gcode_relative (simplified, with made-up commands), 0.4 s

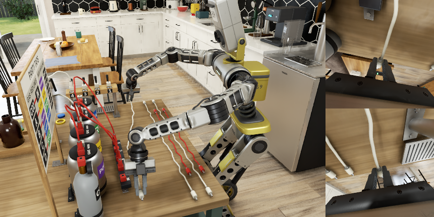R 604 -316 819, 18 -34 -92, 95 30 7, 16. L 513 528 827, -1 38 -93, -98 -16 -6, 16. Base. Camera 460 1260 1535, -4 -89 -45, -100 6 -2

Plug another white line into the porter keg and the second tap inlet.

T1 G91 G1 X-11.9 Y9.1 Z52.2 A11.4 B-5.3 C-10.3 S0.3
T2 G91 G1 X-29.8 Y-23.0 Z63.5 A-7.7 B-9.2 C10.1 S0.3
